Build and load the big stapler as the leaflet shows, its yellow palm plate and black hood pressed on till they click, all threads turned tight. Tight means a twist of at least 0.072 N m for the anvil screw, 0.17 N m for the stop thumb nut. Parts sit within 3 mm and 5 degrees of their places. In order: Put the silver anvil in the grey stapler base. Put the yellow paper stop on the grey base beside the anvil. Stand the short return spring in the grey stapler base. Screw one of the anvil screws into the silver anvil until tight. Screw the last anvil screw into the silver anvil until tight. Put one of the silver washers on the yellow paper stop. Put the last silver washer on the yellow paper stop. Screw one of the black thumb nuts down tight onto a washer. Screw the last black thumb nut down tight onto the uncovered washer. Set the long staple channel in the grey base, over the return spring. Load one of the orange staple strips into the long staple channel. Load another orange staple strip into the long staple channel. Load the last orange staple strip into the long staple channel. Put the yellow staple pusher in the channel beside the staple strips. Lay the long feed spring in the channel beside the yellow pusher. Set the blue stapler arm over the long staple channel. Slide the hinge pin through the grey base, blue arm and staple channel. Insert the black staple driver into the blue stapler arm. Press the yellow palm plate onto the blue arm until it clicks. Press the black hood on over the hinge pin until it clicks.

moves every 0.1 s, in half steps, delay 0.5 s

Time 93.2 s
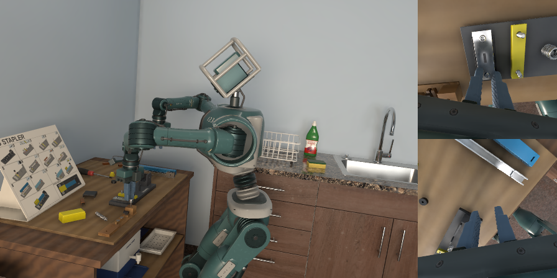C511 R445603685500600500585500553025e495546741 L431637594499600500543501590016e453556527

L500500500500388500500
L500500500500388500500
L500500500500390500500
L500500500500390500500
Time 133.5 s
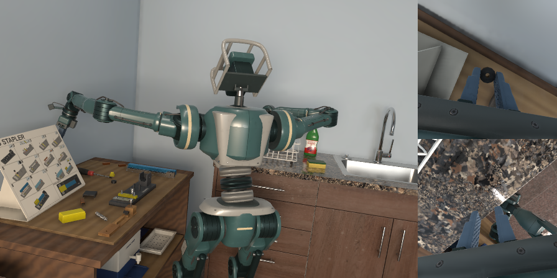C511 R583603719500600500573500432025e649546686 L330596663464593497493500600024e401551609

L500456500
L500478500
hold
hold
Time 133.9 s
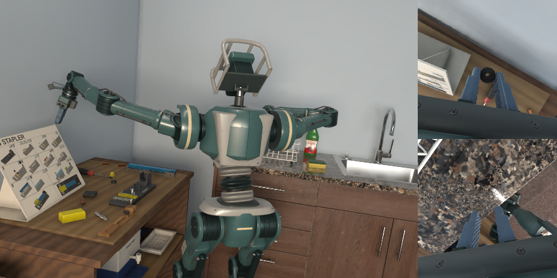C511 R583603719500600500573500432025e649546686 L330574663465594497493500600024e402544614

hold
hold
hold
B499501510
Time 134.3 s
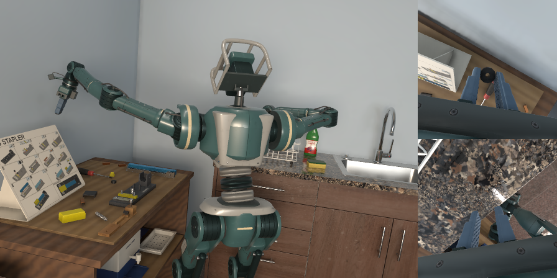C511 R583603719500600500573500432025e649546686 L330566663465593497492500600024e404539619

B497502527
B494504544
B493505556
B493505561
B493504557
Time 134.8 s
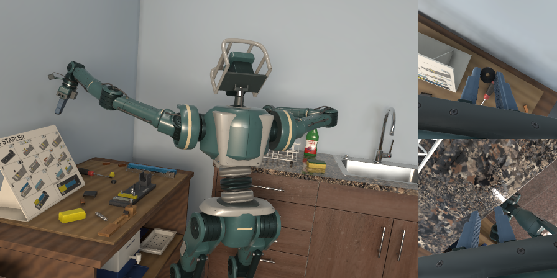C511 R582603719500600500573500432025e649546686 L330566663464593497492501600024e404539619

B494504545
B496503530
B499501514
B499501513
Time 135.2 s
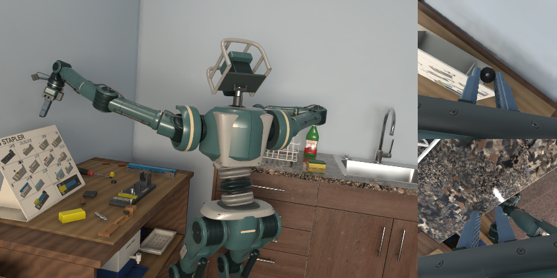C511 R566603722500600500582500443025e639546696 L324566630465593492478501598024e403539600

B498503527
B496505545
B495506557
B494507561
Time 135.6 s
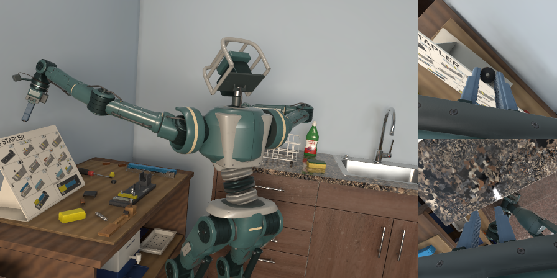C511 R552603722500600500588500453025e626546707 L323566601467594488466500594024e405539579

B494507558
B496505547
B497503532
B499501514
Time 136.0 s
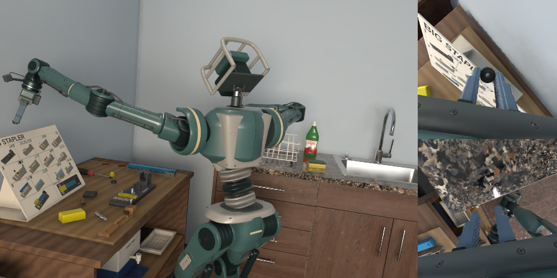C511 R540603722500600500593500462025e617546713 L324566579468593484457501590024e408539567

hold
hold
hold
hold
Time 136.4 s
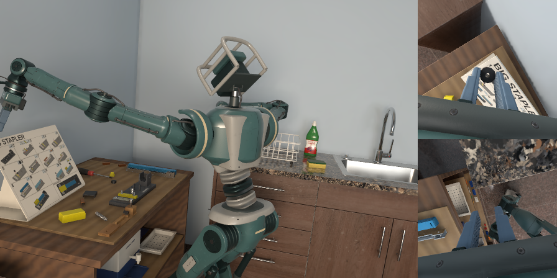C511 R520603717500600500597499477025e597546722 L330566542471594480443500582024e415539542

L513506509500502500500
L529512521
L550524536500504500500
L566534548501506498500
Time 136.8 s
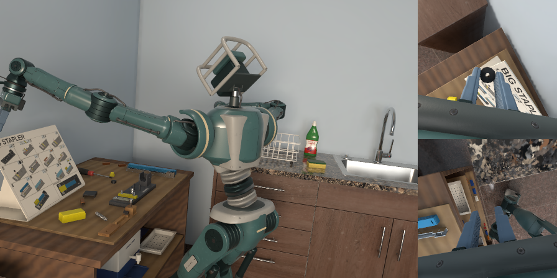C511 R519604717500600500598500479025e594546723 L331566540471593479442501582024e417539539

L577544558501508498500
L583550563501508498500
L585552564501508498500
L585554564501508498500
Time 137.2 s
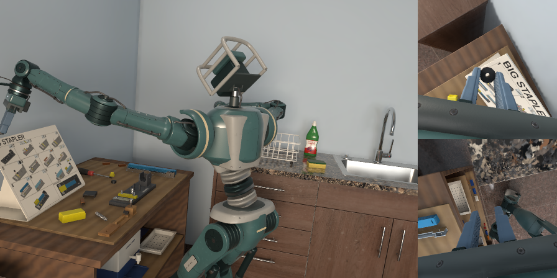C511 R519603717500600500598500479025e594546723 L335568543470593479443501582024e418540535

L583554563501508498500
L583556563500508497500
L583556563500508497500
L582556561501508498500
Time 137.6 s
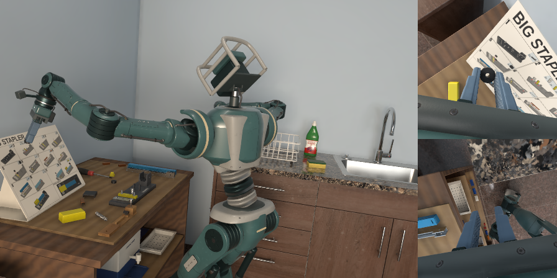C511 R519603717500600500598500479025e594546723 L352578557469593481448500586024e423549523

L582558561501508498500
L580558563501508498500
L582558564501510498500e485484524
L582558561501510498500
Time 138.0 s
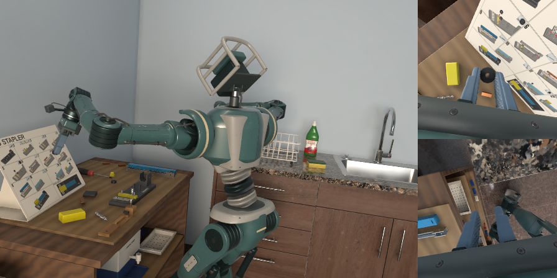C511 R519603717500600500598500479025e594546723 L370589570468593483454501589024e426555518

L582558561501508498500
L580560560500508497500
L579560562501508498500
L577560561501508498500e460480582
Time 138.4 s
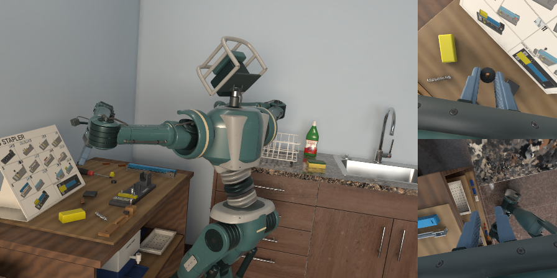C511 R519603717500600500598500479025e594546723 L388602584467593485459500591024e425556519

L567560551501506498500e465490586
L554558541501506498500e473498579
L534544525e484506550
L516528512
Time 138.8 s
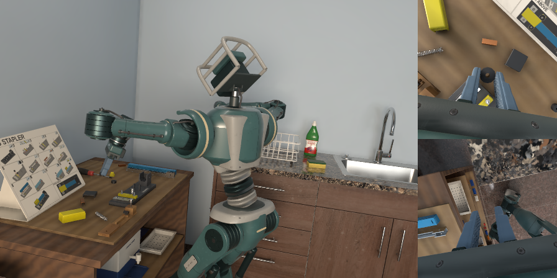C511 R519603717500600500598500479025e594546723 L405614598466593487465501594024e419551529

L505514504
hold
hold
hold
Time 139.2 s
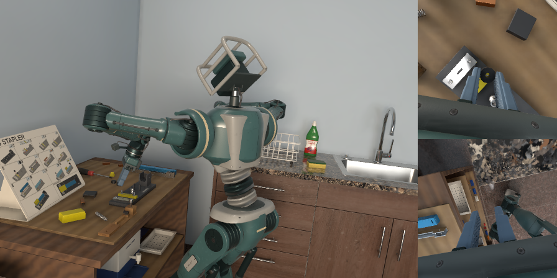C511 R519603717500600500598500479025e594545723 L419627608466593489470500595024e412549548

hold
hold
L500498500
hold
hold
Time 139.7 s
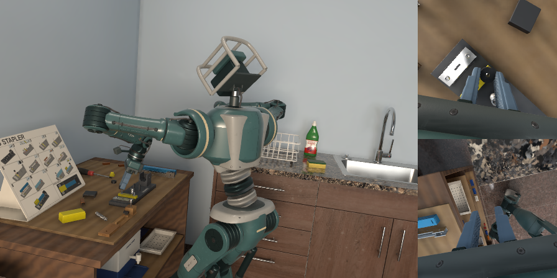C511 R519603717500600500598500479025e594546723 L420630609466593489470500595024e411550551

hold
L499504502
L500510503501500498500
L502514504
L500516503
L502514501
L500510500
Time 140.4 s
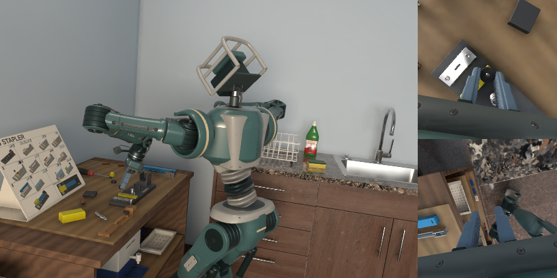C511 R519603717500600500598500479025e594546723 L420630609466593489470500595024e411550551

L500504500
hold
hold
L500502500500500500510
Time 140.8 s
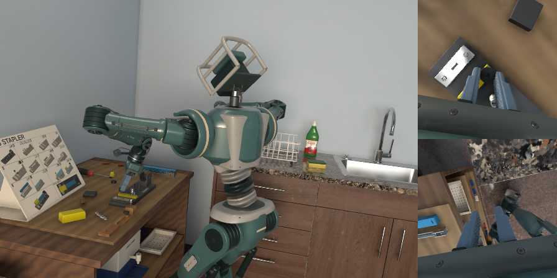C511 R519603717500600500598500479025e594546723 L420633610467594490470500595024e410551552

L500502500500500500508
hold
hold
L500500500502500494500
L500500500505500486500
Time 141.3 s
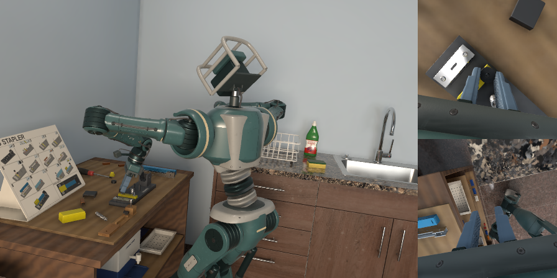C511 R519603717500600500598500479025e594546723 L420633610467594490470500595024e410552552

L498500499508500476500
L498502499511500464500
L499502502513500462500
L500500503509500470500
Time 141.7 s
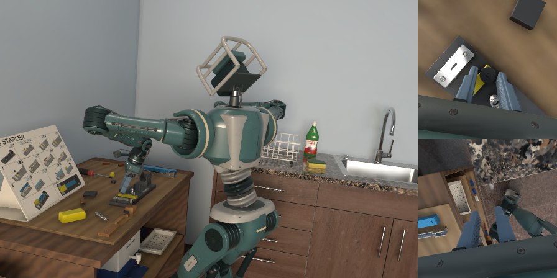C511 R519603717500600500598500479025e594546723 L420634610467594490470500595032e410552552

L502498501507500480500
L500500500
hold
hold
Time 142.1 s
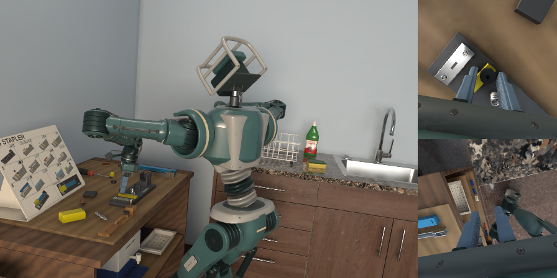C511 R519603717500600500598500479025e594546723 L420634609488599496470500595032e412553544

hold
hold
hold
L503500500
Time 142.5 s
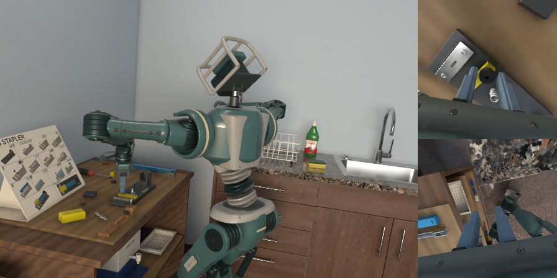C511 R519603717500600500598500479025e594546723 L420634609500600501470499595032e414554538

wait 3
L500502500498456499500
L498502499498410499500e499498504
L498500499500394500500
L500498500500394500500
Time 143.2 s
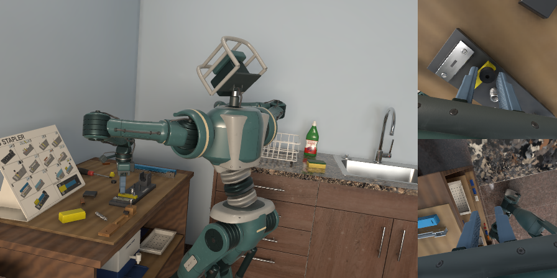C511 R519603717500600500598500479025e594546723 L420634609500600501470499595032e414554539

L500500500500394500500
L500500500500394500500e500500500
L500500500500394500500
L500500500501394498500
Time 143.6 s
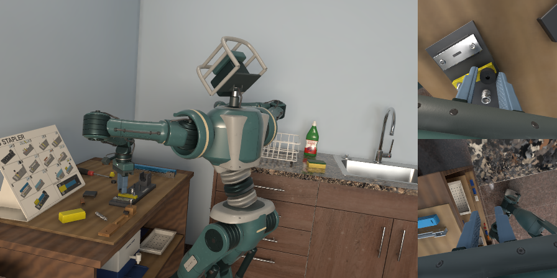C511 R519604717500600500598500479025e594546723 L420634609500600500433500574032e414554539

L498502499501394498500
L498500499498394499500e500498497
L500500500498394499500
L502500501500394500500
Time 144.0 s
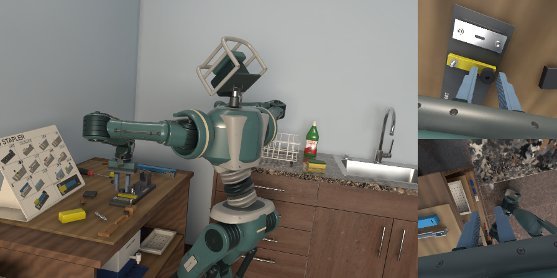C511 R519603717500600500598500479025e594546723 L420634609500600500400500503032e414555538

L500500500500392500500e500500503
L500500500498394499500
L500500500498394499500
L500500500500394500500
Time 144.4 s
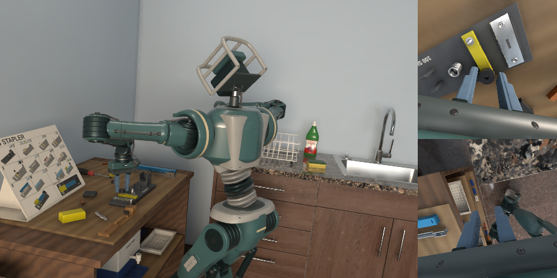C511 R519603717500600500598500479025e594546723 L420634609500600500428500430032e414556538

L500500500500394500500e500500500
L500500500500394500500
L500500500500394500500
L500500500500400500492
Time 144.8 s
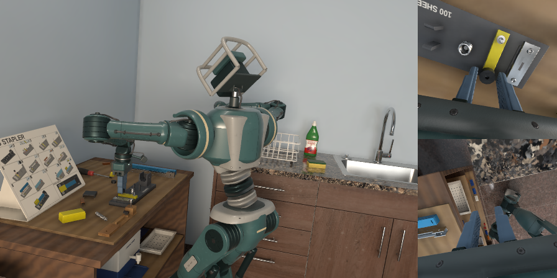C511 R519603717500600500598500479025e594546723 L420634609500600500501500400032e414556538

L500500500500438500500
L500500500500478500492
hold
hold
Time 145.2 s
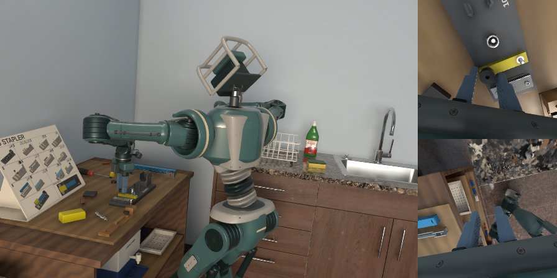C511 R519603717500600500598500479025e594546723 L420634609499600500573501431032e414557538

L500500500500500500492
hold
hold
L500500500500546500500e500494500
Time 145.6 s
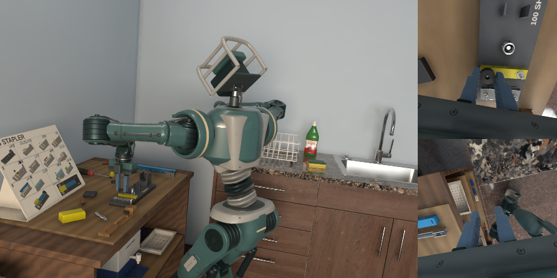C511 R519603717500600500598500479025e594546723 L420634609499600500593501463024e414558538

L500502500500594500500
L500502500500610500500
L500500500500610500500e500496500
L500500500500610500500
L500502500500610500500e499492502
L500502500500610500500
L500502500500610500500
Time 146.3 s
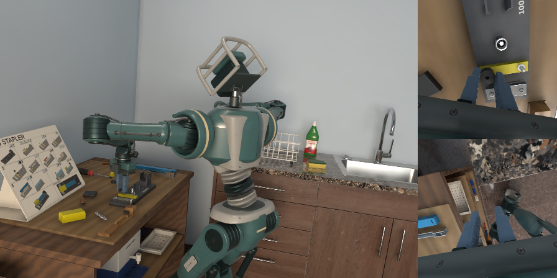C511 R519603717500600500598500479025e594546723 L420634609499600500575501434024e414557538

L500502500502610501500
L500500500502610501500e501498498
L500500500500612500500
L500502500500610500500e499492502
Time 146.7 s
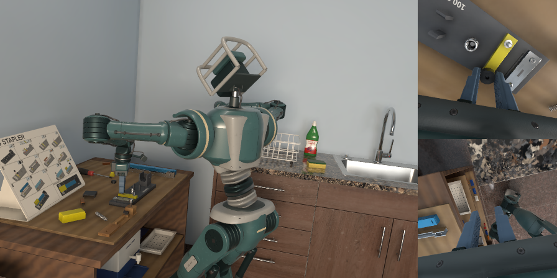C511 R519603717500600500598500479025e594546723 L420634609500600500502500400024e414556538

L500502500502610501500
L500502500502612501500
L500502500500610500500
L500500500499610502500e499496502
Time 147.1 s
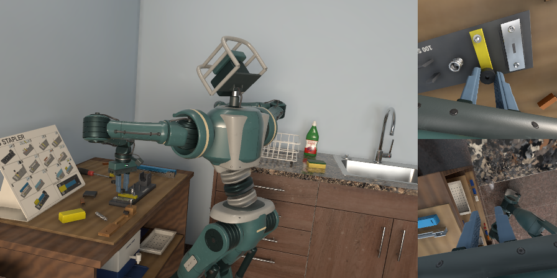C511 R519604717500600500598500479025e594546723 L420634609500600500427500431024e414556538

L500502500502610501500
L500502500502610501500
L500502500502610501500e500492500
L500502500500610500500
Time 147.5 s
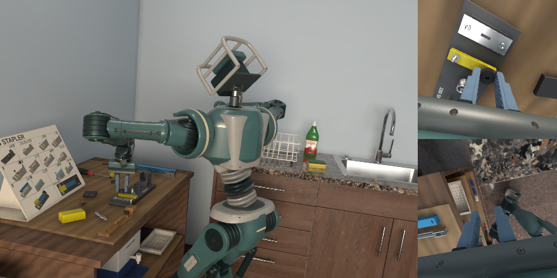C511 R519603717500600500598500479025e594545723 L420634609500600500400500508024e414555538

L500500500500610500500
L501500498502610501500
L501500498502612501500
L500500500500610500500e499494504
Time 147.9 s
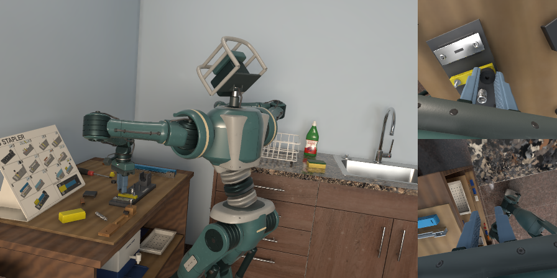C511 R519603717500600500598500479025e594546723 L420634609500600500439500579024e414555539

L500502500500610500500
L500500500500610500500e500508493
L501500498500610500500
L501500498500602500500
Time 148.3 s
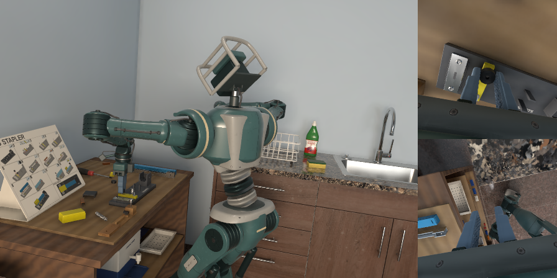C511 R519603717500600500598500479025e594546723 L420634609500600500517500599024e414554539

L500500500500564500500
L500500500500524500510
L500500500500504500507
hold
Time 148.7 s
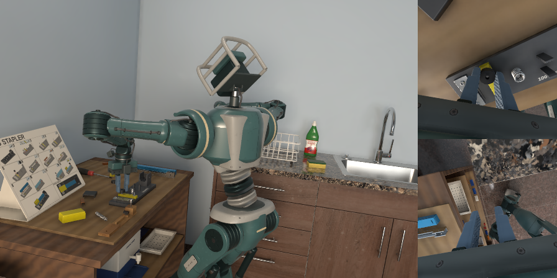C511 R519603717500600500598500479025e594546723 L420634609500600500585500553024e414554539

hold
hold
hold
L500500500500454500500
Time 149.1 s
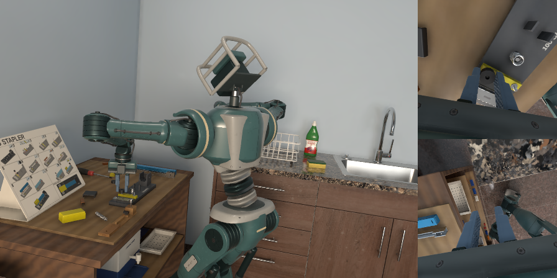C511 R519603717500600500598500479025e594546723 L420634609500600500600500507024e414555539

L500500500500408500500e500498503
L500500500500390500500
L500500500500390500500
L501500498500390500500
L501500498498388499500e500502500
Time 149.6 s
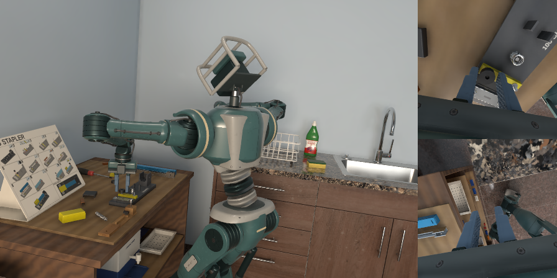C511 R519603717500600500598500479025e594546723 L420634609500600500599500511031e414555539

L499500502500388500500
L499500502500390500500
L500500500501390498500e501498498
L500500500501388498500
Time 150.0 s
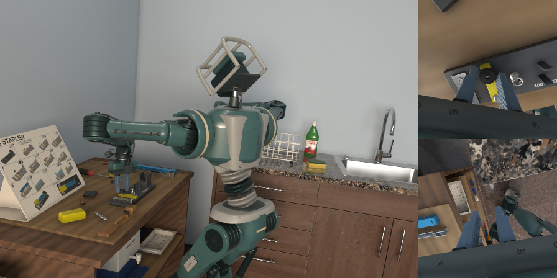C511 R519603717500600500598500479025e594546723 L420634609500600500560500580031e414556538

L500500500500390500500
L500500500498390499500
L500500500500390500500
L500500500500390500500e500496500
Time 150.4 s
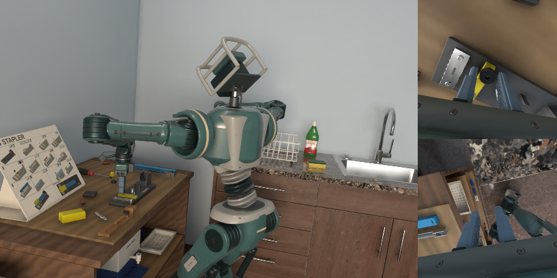C511 R519603717500600500598500479025e594546723 L420634609500600500481500598031e414556538

L501500498500390500500
L500500500500390500500
L500500500500390500500
L498500499500390500500
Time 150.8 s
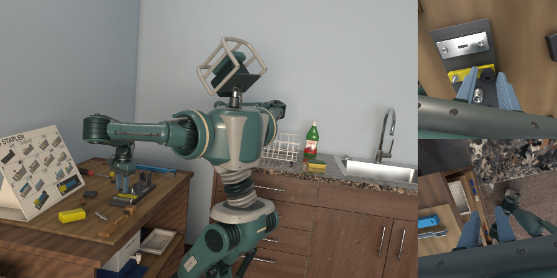C511 R519603717500600500598500479025e594546723 L420634609500600500414500551031e414557538

L498500499500390500500e500498503
L500500500501390498500
L500500500501390498500
L500500500498390499500
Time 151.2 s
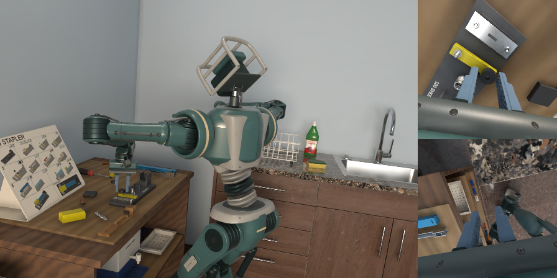C511 R519603717500600500598500479025e594546723 L420634609499600500404500471031e414557538

L500500500498390499500
L500500500500390500500e500498503
L500500500500390500500
L500500500500390500500
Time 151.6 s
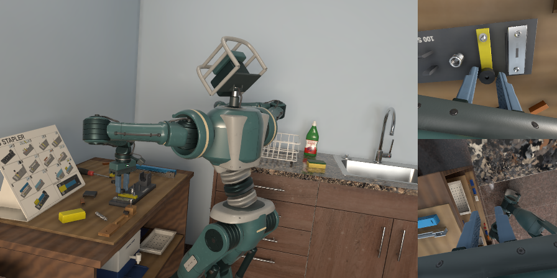C511 R519603717500600500598500479025e594546723 L420634609500600501457501410031e414557537

L500502500498390499500
L500500500500396500492e500498503
L500500500500436500500
L502500501500478500500
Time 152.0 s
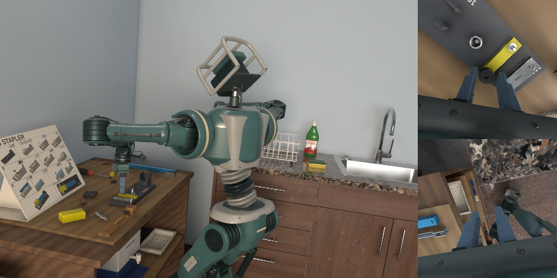C511 R519603717500600500598500479025e594546723 L420634609499600500538500408031e415558537

L500500500
hold
hold
L500500500500500500492
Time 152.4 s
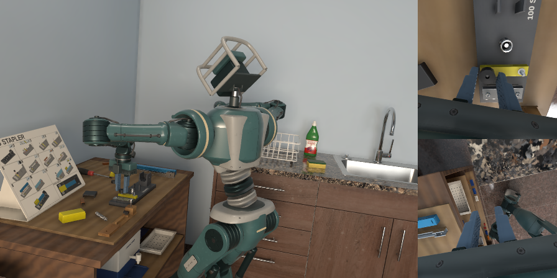C511 R519604717500600500598500479025e594546723 L420634609499600500592501460031e414559537

hold
hold
hold
L500500500500546500500
